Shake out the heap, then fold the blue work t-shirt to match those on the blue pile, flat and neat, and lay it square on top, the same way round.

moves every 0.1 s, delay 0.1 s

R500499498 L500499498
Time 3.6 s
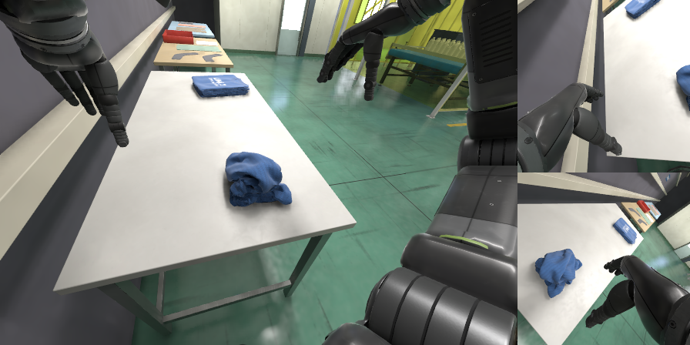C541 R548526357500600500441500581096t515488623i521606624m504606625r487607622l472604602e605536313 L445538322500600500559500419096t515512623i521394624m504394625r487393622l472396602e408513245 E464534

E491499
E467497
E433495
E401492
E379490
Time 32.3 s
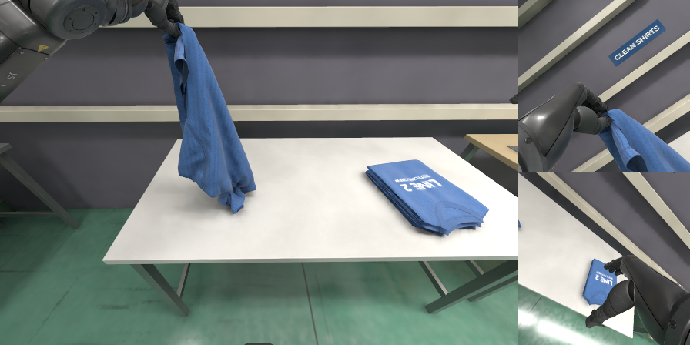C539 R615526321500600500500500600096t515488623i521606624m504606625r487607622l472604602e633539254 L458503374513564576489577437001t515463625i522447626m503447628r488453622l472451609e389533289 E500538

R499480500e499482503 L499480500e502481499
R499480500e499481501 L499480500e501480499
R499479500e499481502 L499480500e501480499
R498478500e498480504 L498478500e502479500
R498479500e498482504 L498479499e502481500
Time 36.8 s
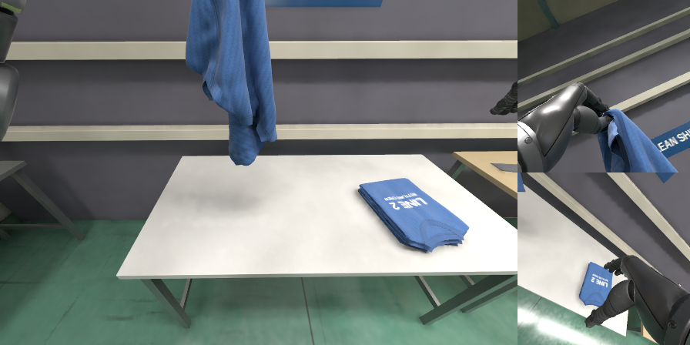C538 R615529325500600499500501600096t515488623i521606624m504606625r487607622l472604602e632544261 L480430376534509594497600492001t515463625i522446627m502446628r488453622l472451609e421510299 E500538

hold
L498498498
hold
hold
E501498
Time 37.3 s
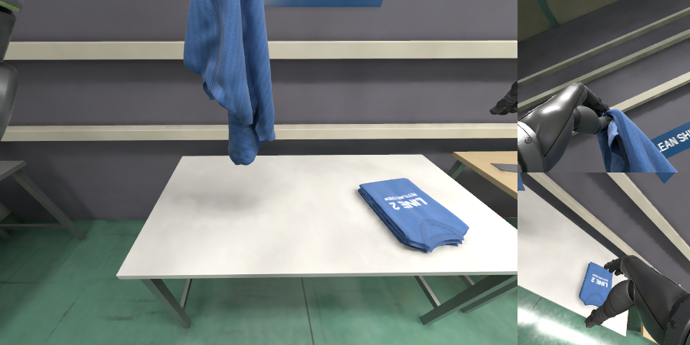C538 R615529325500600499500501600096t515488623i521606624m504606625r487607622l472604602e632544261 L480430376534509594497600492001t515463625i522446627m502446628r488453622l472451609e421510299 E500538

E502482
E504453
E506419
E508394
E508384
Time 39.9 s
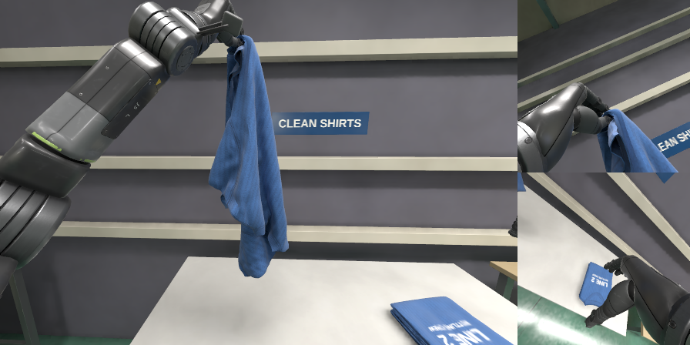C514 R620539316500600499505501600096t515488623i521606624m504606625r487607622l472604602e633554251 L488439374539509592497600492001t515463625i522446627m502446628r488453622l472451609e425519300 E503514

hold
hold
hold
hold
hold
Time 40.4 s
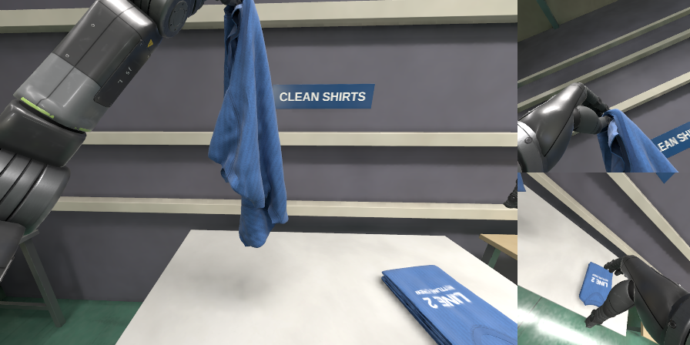C517 R620537316500600499505501600096t515488623i521606624m504606625r487607622l472604602e633553252 L488438374539509592497600492001t515463625i522446627m502446628r488453622l472451609e425518300 E503517

hold
hold
L498500498
L498505500
L498511503
L499514505
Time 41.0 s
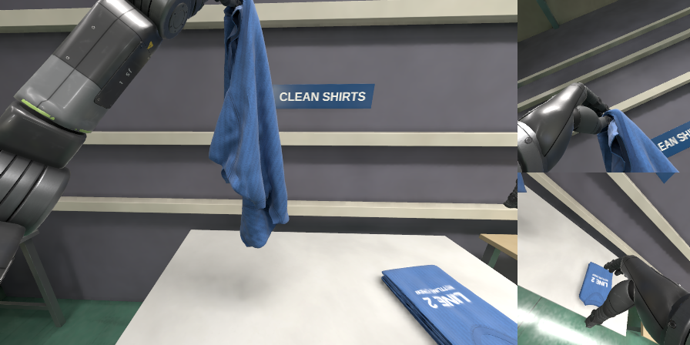C517 R620537316499600499505501600096t515488623i521606624m504606625r487607622l472604602e633553252 L488440374539509592497600492001t515462625i522446627m502446628r488453622l472451609e423520301 E503517

L499515505
L499514504
L498514504
L498514504
L498514504
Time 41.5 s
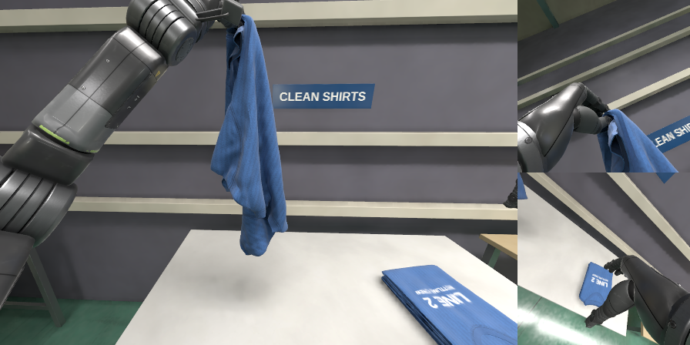C517 R620538316499600499505501600096t515488623i521606624m504606625r487607622l472604602e633553252 L488448378539509592497600492001t515462625i522446627m502446628r488453622l472451609e421526304 E503517

L499515505
L499514505
L499514504
L498514504
L500513503e506519509
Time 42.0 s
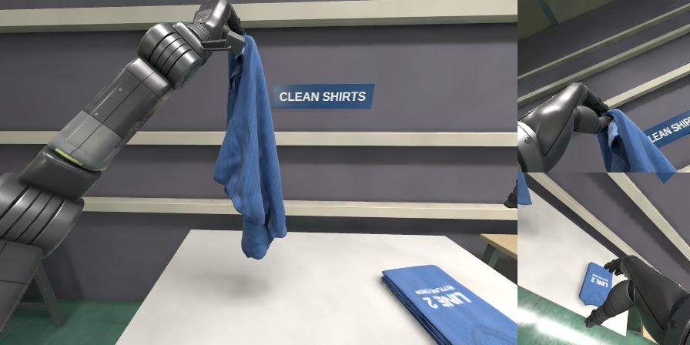C517 R620538316500600499505501600096t515488623i521606624m504606625r487607622l472604602e633553251 L489457381539509592497600492001t515462625i522446627m502446628r488453622l472451609e420533307 E503517

L501513503e525536519
L502512503501500500500e546550524
L498514506500500500500e557550520
L495513506e545536511
L495508504e525518504
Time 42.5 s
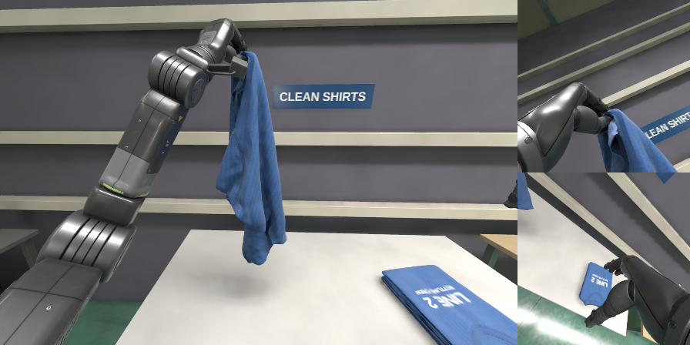C517 R620538316499600499505501600096t515488623i521606624m504606625r487607622l472604602e633553251 L489465384539509591497600491001t515462625i522446627m502446628r488453622l472451609e439554315 E503517

Le511506501
hold
hold
hold
hold
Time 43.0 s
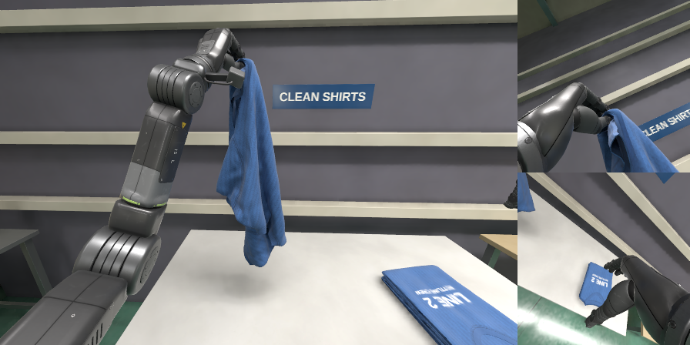C517 R619538316500600500505500600096t515488623i521606624m504606625r487607622l472604602e634553252 L488466385539509592497600492001t515462625i522446627m502446628r488453622l472451609e442556316 E503517

hold
hold
hold
hold
hold
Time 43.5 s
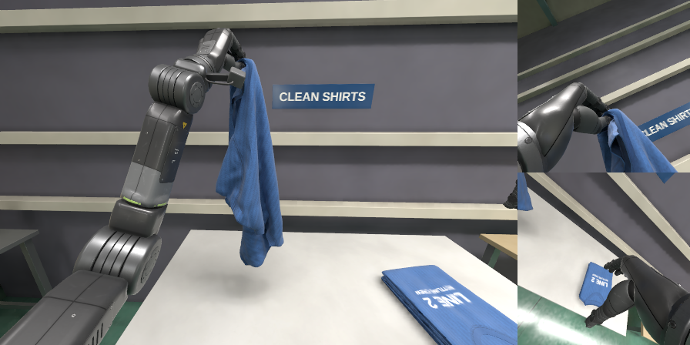C517 R619538316500600499505501600096t515488623i521606624m504606625r487607622l472604602e633553251 L488466385539509592497600492001t515462625i522446627m502446628r488453622l472451609e442556316 E503517

hold
hold
hold
hold
hold
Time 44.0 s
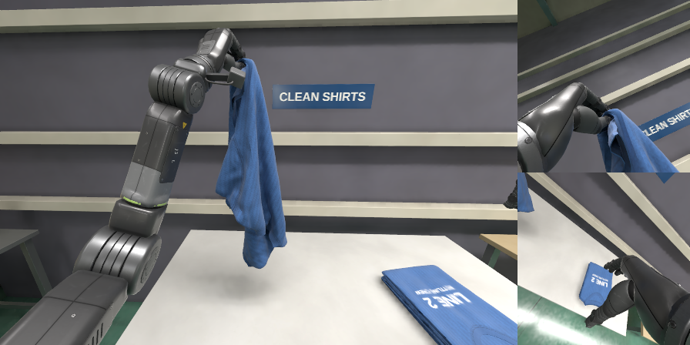C517 R619538316500600499505501600096t515488623i521606624m504606625r487607622l472604602e633553251 L488466385539509592497600492001t515462625i522446627m502446628r488453622l472451609e442556316 E503517

hold
hold
hold
hold
hold
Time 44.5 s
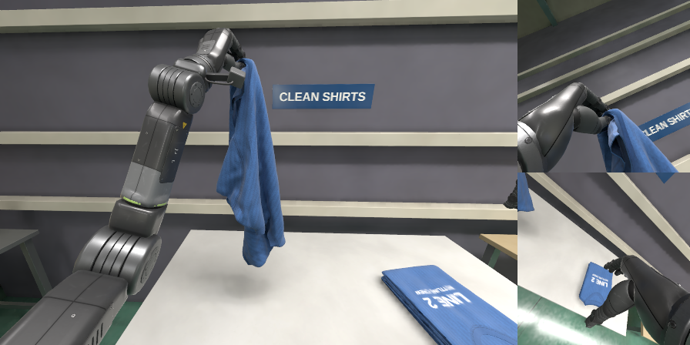C517 R619538316500600499505501600096t515488623i521606624m504606625r487607622l472604602e633553251 L488466385539509592497600492001t515462625i522446627m502446628r488453622l472451609e442556316 E503517

hold
hold
hold
hold
hold
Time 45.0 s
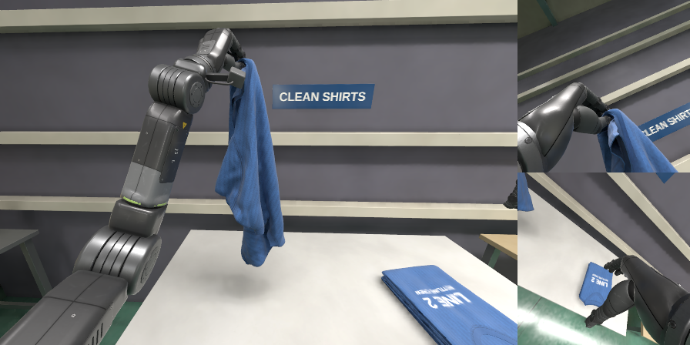C517 R619538316500600499505501600096t515488623i521606624m504606625r487607622l472604602e633553251 L488466385539509592497600492001t515462625i522446627m502446628r488453622l472451609e442556316 E503517

hold
hold
hold
hold
hold
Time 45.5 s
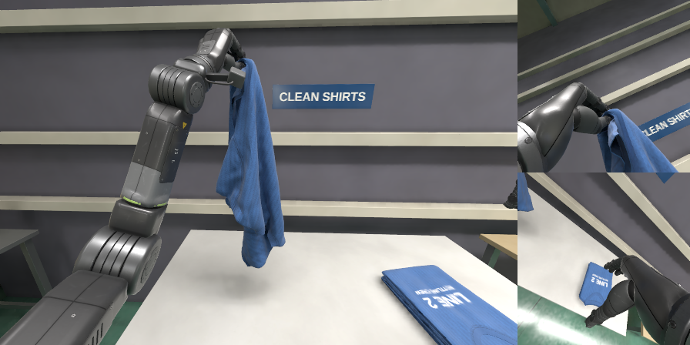C517 R619538316500600499505501600096t515488623i521606624m504606625r487607622l472604602e633553251 L488466385539509592497600492001t515462625i522446627m502446628r488453622l472451609e442556316 E503517

hold
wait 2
Le490497499
Le485492499
hold
hold
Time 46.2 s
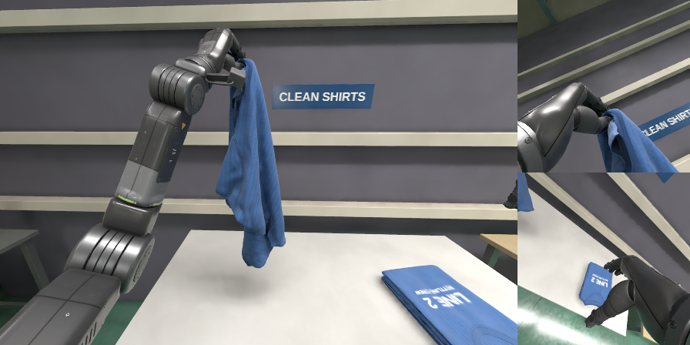C517 R619538316499600499505501600096t515488623i521606624m504606625r487607622l472604602e633553251 L488466384539509592497600492001t515462625i522446627m502446628r488453622l472451609e437554315 E503517

hold
hold
hold
hold
hold
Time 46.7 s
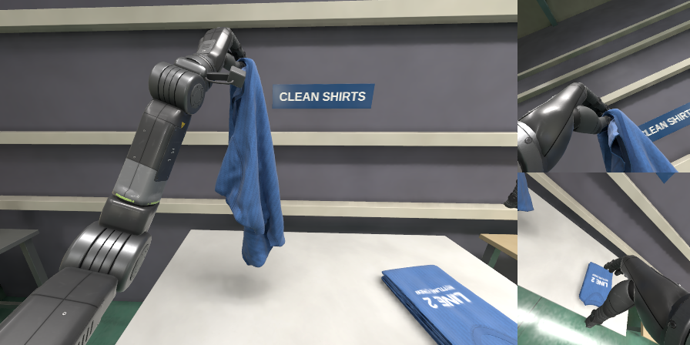C517 R619538316499600499505501600096t515488623i521606624m504606625r487607622l472604602e633553251 L488466385539509592497600492001t515462625i522446627m502446628r488453622l472451609e437554315 E503517

hold
hold
hold
hold
hold
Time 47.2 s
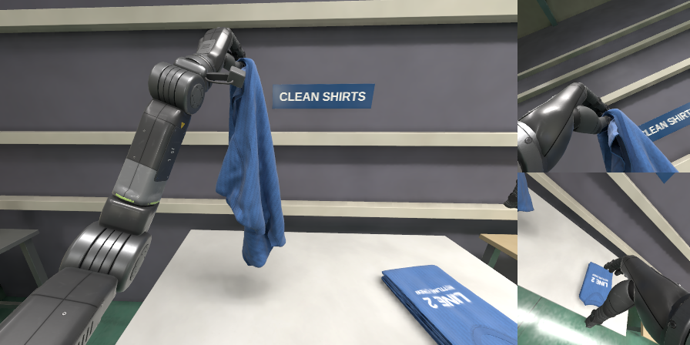C517 R619538316500600499505501600096t515488623i521606624m504606625r487607622l472604602e633553251 L488466385539509592497600492001t515462625i522446627m502446628r488453622l472451609e437554315 E503517

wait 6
L498491491494500501500e492482497
L498483485487500502500e487462493
L497479480485500503500e489454490
L498481481485499503500e492455487
L498481482485499503500e495455484
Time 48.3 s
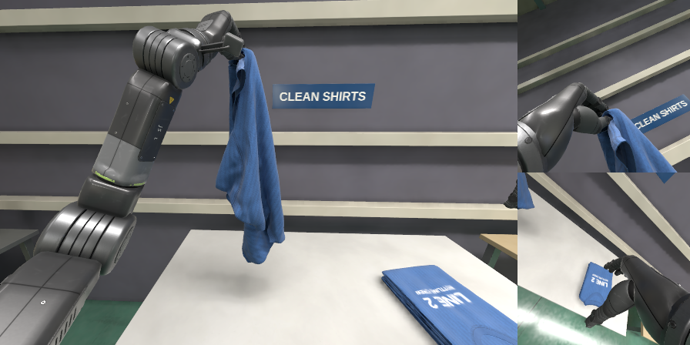C517 R619538316500600500505501600096t515488623i521606624m504606625r487607622l472604602e634553251 L489461379538527588493596474001t515463625i522446627m502446628r488453622l472451609e433537311 E503517

L499484483485498503500e498457482
L500492484489493502500e498465484
L501499486493488502500e500476487
L501502487494486502500e503479488
L502503487494486501500e505478488
